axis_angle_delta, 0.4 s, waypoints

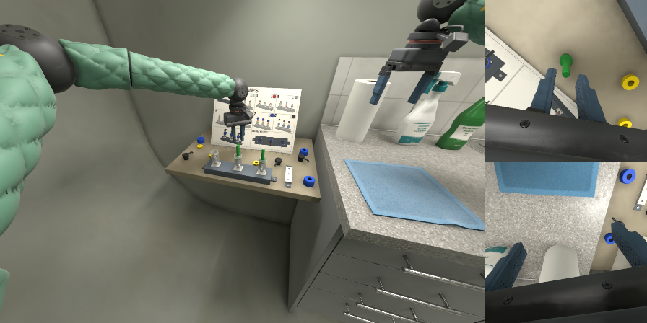R 599 -487 302, 0 0 -100, 0 100 0, 110. L 812 -42 82, 0 0 -100, -27 96 0, 27. Camera 149 -11 428, 81 -6 -58, -8 -100 0

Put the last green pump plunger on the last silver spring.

right position: 0.0 0.0 0.0; rotation: 0.65 0.33 0.68 0.1
left position: 0.1 -0.1 -3.0
